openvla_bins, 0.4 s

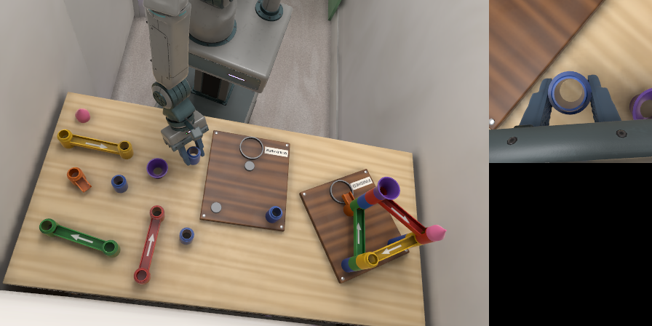R -140 -19 1015, 13 67 73, -77 53 -35, 36. Base. Camera 1769, 17 -36 -92

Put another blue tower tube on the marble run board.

159 174 107 120 146 173 62 128 128 128
